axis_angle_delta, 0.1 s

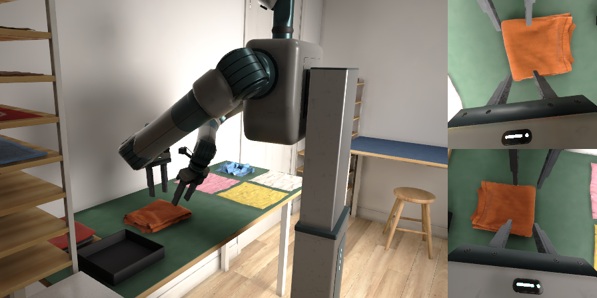R 449 -23 861, 48 -9 -88, -18 -98 0, 58. L 581 -47 862, -8 1 -100, 19 98 0, 59. Base. Camera -312 1059 1396, 45 -86 -24, -88 -47 2

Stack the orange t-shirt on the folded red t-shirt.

right position: -0.5 -1.6 -0.8; rotation: -0.30 -0.89 -0.35 1.4; gripper: 6.1
left position: -0.3 -1.7 -0.7; rotation: 0.07 -1.00 -0.06 0.7
base: 0.0 0.0 0.0
